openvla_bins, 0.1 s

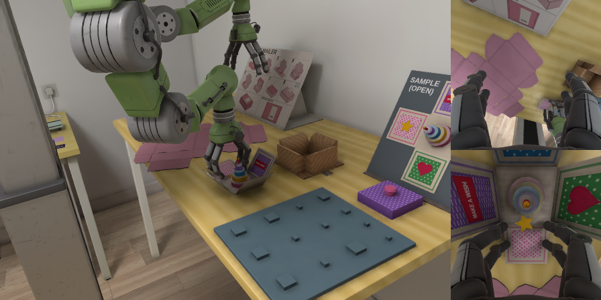R 13 54 1023, 10 91 39, -86 28 -42, 57, tips 19 -37 147, 18 37 146, -18 37 146, -18 -37 147. L 68 -279 1211, 10 91 40, 72 21 -66, 126, tips 18 74 147, 18 -74 147, -18 -74 147, -18 74 147. Base. Camera 476, -10 -91 -39

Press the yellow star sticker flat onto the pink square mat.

128 129 129 128 128 128 116 128 128 128 128 128 128 128 128 128 128 128 128 128 128 128 128 128 128 255 128 128 128 128 128 128 128 128 128 128 128 128 128 128 128
